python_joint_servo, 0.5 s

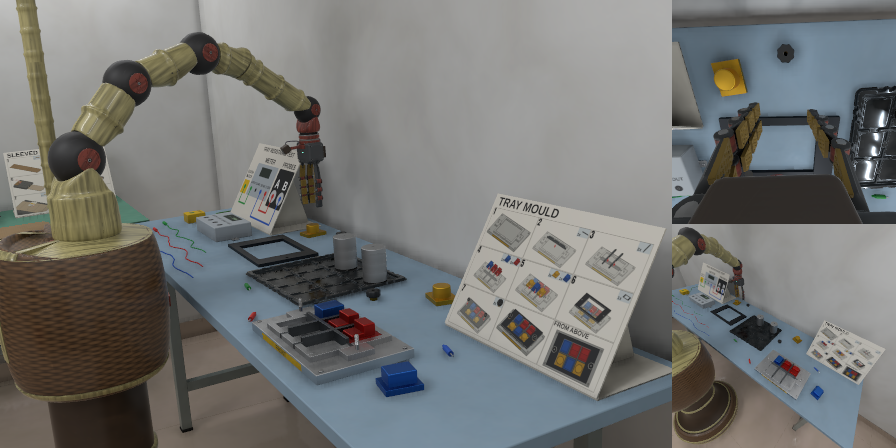R joints -24 43 20 58 0 59 18, 718 302 945, -1 0 -100, 10 -100 0, 64. Torso joints 252. Base. Camera -10 -1777 1376, 35 91 -23, 93 -37 -7
arm.servo_j([-0.413, 0.757, 0.347, 1.017, 0.000, 1.023, 0.316])
arm.gripper.move(0.064)
torso.move(0.252)
base.move(0.000, 0.000, 0.000)

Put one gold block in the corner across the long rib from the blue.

arm.servo_j([-0.522, 1.057, 0.204, 0.711, 0.009, 1.157, 0.324])
